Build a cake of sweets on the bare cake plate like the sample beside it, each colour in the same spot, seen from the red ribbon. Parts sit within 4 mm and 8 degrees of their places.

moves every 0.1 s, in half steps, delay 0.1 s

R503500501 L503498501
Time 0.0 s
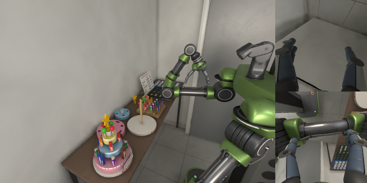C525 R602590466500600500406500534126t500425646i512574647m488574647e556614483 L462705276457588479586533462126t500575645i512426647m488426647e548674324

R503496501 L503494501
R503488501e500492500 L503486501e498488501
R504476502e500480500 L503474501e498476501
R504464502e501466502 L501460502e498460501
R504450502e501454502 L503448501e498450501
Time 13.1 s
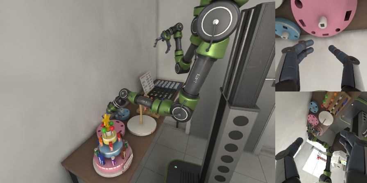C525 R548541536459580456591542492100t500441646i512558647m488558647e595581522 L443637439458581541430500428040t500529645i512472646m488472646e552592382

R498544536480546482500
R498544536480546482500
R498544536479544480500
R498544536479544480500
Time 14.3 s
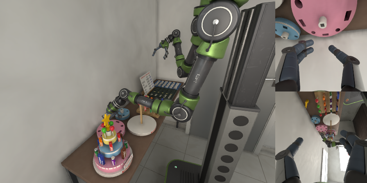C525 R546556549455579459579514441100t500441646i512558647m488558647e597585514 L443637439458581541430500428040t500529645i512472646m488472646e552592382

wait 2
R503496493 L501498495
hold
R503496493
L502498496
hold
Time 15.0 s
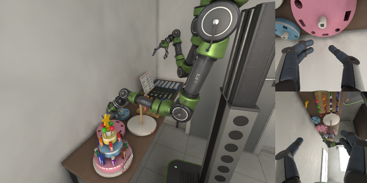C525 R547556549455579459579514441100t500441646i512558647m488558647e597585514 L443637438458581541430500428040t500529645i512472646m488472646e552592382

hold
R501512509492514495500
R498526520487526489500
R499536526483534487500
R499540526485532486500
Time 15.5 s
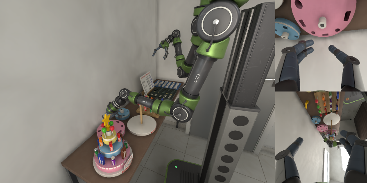C525 R546558551454579459575509434100t500441646i512558647m488558647e597586513 L443637438458581541430500428040t500529645i512472646m488472646e552592382

R501542518488526488500
R502540511493518492500
R501530506
R501516502499504498500
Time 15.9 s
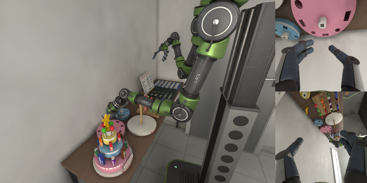C525 R546564554453579460566501425100t500441646i512558647m488558647e597587509 L443637438458581541430500428040t500529645i512472646m488472646e552592382

hold
hold
hold
L500516500495500496500
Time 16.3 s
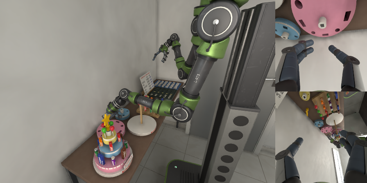C525 R546566555453579460565500424100t500441646i512558647m488558647e597587509 L443637438458581541430500428040t500529645i512472646m488472646e552592382

R502498496 L498536501493500492500
L497560502488500488500
L497572502488500488500
L498568501491500489500
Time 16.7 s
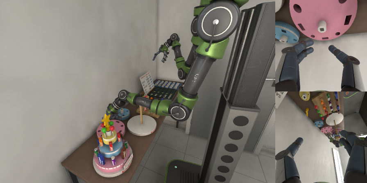C525 R546566554453579460565500424100t500441646i512558647m488558647e597587509 L442645439462585537430500428040t500529645i512472646m488472646e549591384

L500554500
L501534497
hold
hold
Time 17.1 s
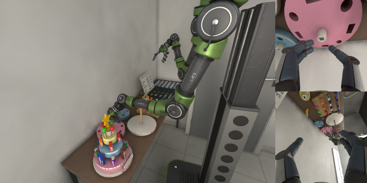C525 R546566555453579460565500424100t500441646i512558647m488558647e597587509 L442652439464587535430500428040t500529645i512472646m488472646e546590386

hold
hold
L501514497
L501528497
L502538496
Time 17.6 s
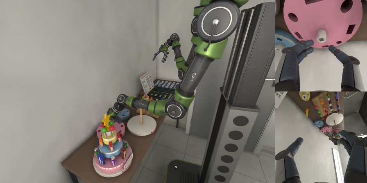C525 R546566555453579460565500424100t500441646i512558647m488558647e597587509 L442653439464587535430500428040t500529645i512472646m488472646e546590386

L502540496
L502536496
L502530496
L502520499
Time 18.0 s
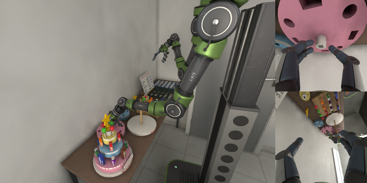C525 R546566555453579460565500424100t500441646i512558647m488558647e597587509 L442659439465587535430500428040t500529645i512472646m488472646e545590387

hold
hold
hold
hold
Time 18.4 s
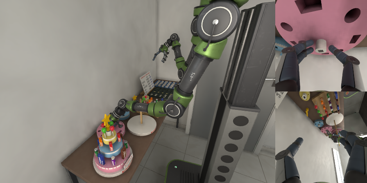C525 R546566555453579460565500424100t500441646i512558647m488558647e597587509 L442661439465587535430500428040t500529645i512472646m488472646e544589387

Lt500495500i500505500m500505500
L501498497
hold
Lt500496500i500504500m500504500
Lt500496500i500504500m500504500
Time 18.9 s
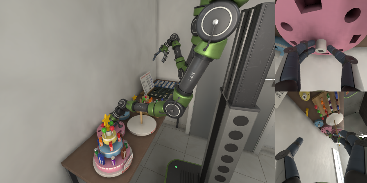C525 R546566555453579460565500424100t500441646i512558647m488558647e597587509 L442661439465587535430500428030t500524645i512477646m488477646e544589387

Lt500496500i500504500m500504500
Lt500496500i500504500m500504500
Lt500501500i500501500m500504500
Li500499500m500505500
Lt500495498i500504499m500503499
Lt500484495i500511497m500508497
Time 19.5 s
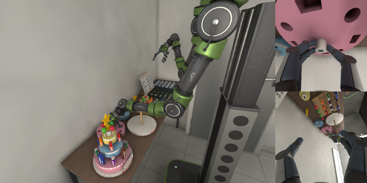C525 R546566555453579460565500424100t500441646i512558647m488558647e597587509 L442661439464587535430500428024t500522645i512480646m488482647e544589387

Lt500481493i500513496m500510496
L501488497m500511496
L501470497i500513496m500512496
L501444497i500514495
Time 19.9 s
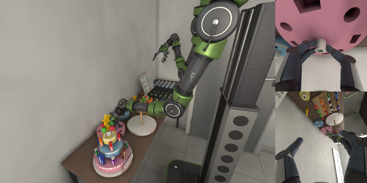C525 R546566555453579460565500424100t500441646i512558647m488558647e597587509 L442660439465587535430500428020t500519644i512481646m488482646e545589387

L501416497t500484494m500513495
L503390498t500483493i500516494m500514494
L503368498t500480492i500517494m500516494
L503354498t500479491i500519493m500517493
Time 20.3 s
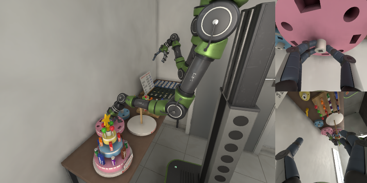C525 R546566554453579460565500424100t500441646i512558647m488558647e597587509 L442643439464587535430500428020t500519644i512481646m488483646e547590385

L502348499500500500500
L503346498
L504344500
L515348502
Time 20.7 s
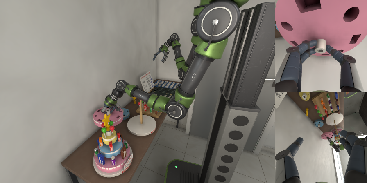C525 R546566555453579460565500424100t500441646i512558647m488558647e597587509 L442622439464587535430500428020t500519644i512481646m488483646e546590386

L535352507500500500500
L562368514
L590388523
L615416529500498500500
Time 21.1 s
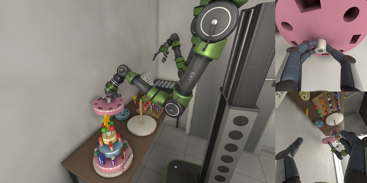C525 R546566555453579460565500424100t500441646i512558647m488558647e597587509 L449600441464587535431500428020t500519644i512481646m488483646e545589388

L633444535
L643468536
L648486538
L650498537
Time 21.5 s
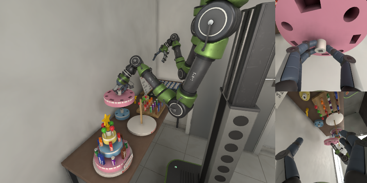C525 R546566555453579460565500424100t500441646i512558647m488558647e597587509 L470593447463587534431500428020t500519644i512481646m488483646e553591387

L650504537500498500500
L642510535
L626514532
L599520525
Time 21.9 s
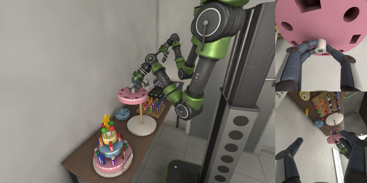C525 R546566554453579460565500424100t500441646i512558647m488558647e597587509 L492594453463586534432499427020t500519644i512481646m488483646e561593384

L566526517
L536524506
L517516501
hold
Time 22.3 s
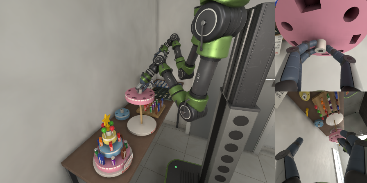C525 R546566555453579460565500424100t500441646i512558647m488558647e597587509 L500598455463587534432499427020t500519644i512481646m488483646e564593381

L503502498
hold
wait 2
L501502497500500496500
L500506496499502491500
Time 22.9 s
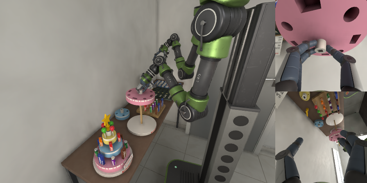C525 R546566555453579460565500424100t500441646i512558647m488558647e597587509 L501598456463587534432500427020t500519644i512481646m488483646e564593381

L498510497499502491500
L498514497500502493500
L501516497500500496500
L502522496
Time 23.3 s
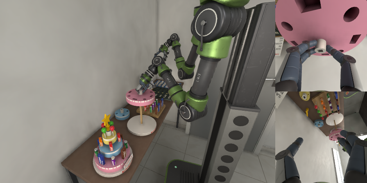C525 R546566555453579460565500424100t500441646i512558647m488558647e597587509 L500600456467588534431502428020t500519644i512481646m488483646e564593382

L502534496
L502550496
L502572496
L502594496
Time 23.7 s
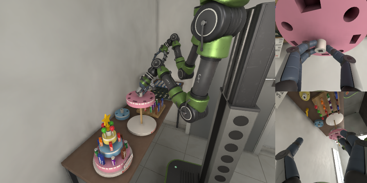C525 R546566555453579460565500424100t500441646i512558647m488558647e597587509 L500606456468589533431503427020t500519644i512481646m488483646e565593379

L501610497
L502620496
L502624496
L502626496
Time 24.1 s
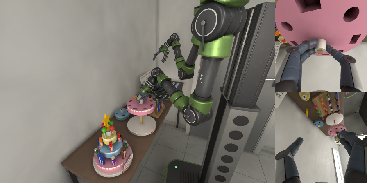C525 R546566554453579460565500424100t500441646i512558647m488558647e597587509 L500623456468589533431503427020t500519644i512481646m488483646e567594374

L502626496
L502624496
L502614496
L502600496
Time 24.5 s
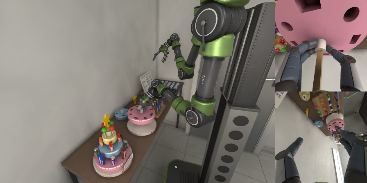C525 R546566555453579460565500424100t500441646i512558647m488558647e597587509 L500643456468589533431503427020t500519644i512481646m488483646e568594372

L502576496
L502554496
L501532497t500480492i500519492
hold
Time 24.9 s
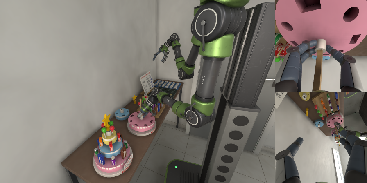C525 R546566555453579460565500424100t500441646i512558647m488558647e597587509 L500655455468589534431503427020t500519644i512481646m488483646e568594372

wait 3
Lt500489497i500510497m500509497
L502496499t500501500i500501500m500501500
Lt500501500i500499500m500499500
L502494496t500502500i500497500m500497500
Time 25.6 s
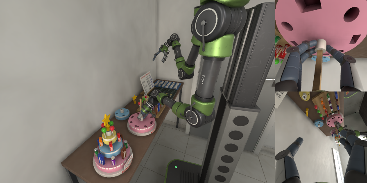C525 R546566555453579460565500424100t500441646i512558647m488558647e597587509 L501656456468589534431503427022t500521645i512480647m488482646e568594373

L507482491t500503500i500496500m500496500
L511466487t500506500i500494500m500493500
L517450481m500494500
L520438479
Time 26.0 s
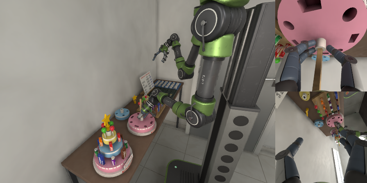C525 R546566555453579460565500424100t500441646i512558647m488558647e597587509 L501653455468589534431503427032t500525645i512476647m488476647e569594371

L521428476
L522422475t500501500m500499500
L519432482500502500500
L519448489500504500500
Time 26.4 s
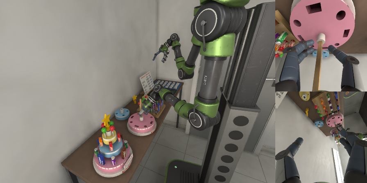C525 R546566554453579460565500424100t500441646i512558647m488558647e597587509 L505641451468589534431503427037t500528645i512473647m488474647e571594366

L522468498500512500500
L529480506501520502500
L540490513501532502500
L551494519503540501500
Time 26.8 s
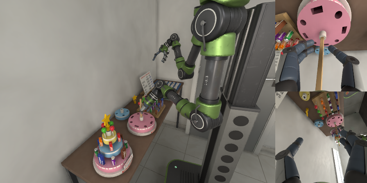C525 R546566555453579460565500424100t500441646i512558647m488558647e597587509 L509637452471588536425502434037t500528645i512473647m488473647e572593363

L557498522503548501500
L561500524503550501500
L559502525501552502500
L557502529503552501500
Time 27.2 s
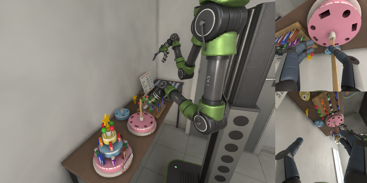C525 R546566554453579460565500424100t500441646i512558647m488558647e597587509 L517637455479588543412502452037t500528645i512473647m488473647e573593358

L553502534503552501500
L550502538503552501500
L543502542504552502500
L539502546504550502500
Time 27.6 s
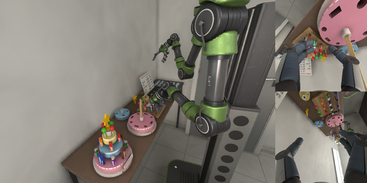C525 R546566555453579460565500424100t500441646i512558647m488558647e597587509 L525637461492588547402502479037t500528645i512473647m488473647e573592356

L532502551504550502500
L528502555503550501500
L523502558503552501500
L521504562501552502500
